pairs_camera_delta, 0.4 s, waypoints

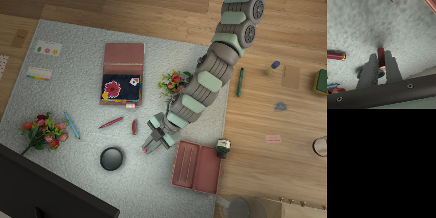R -57 141 848, -50 59 63, 61 76 -22, 15. Base. Camera 891, -1 -27 -96

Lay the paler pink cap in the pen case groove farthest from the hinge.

position x=+14 y=-13 z=-44 rotation rx=-5.4 ry=+6.2 rz=+6.0 grip=-5 | base forward=+0 left=+0 turn_left=+0.0
